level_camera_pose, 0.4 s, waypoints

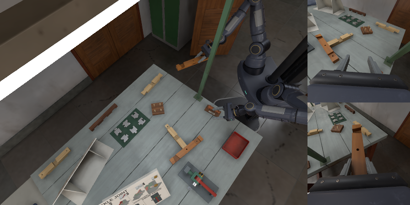R 275 1074 932, -72 63 -28, -36 0 93, 40. L 329 1072 443, -81 58 12, 15 0 99, 56. Base. Camera 1251, -7 89 45, 100 8 0
R569768483428563472464500593040 L582768361419558512515500599056 B500500500

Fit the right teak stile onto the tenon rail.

R569768482427563472464500593030 L583768360419557512515500599056 B509484524
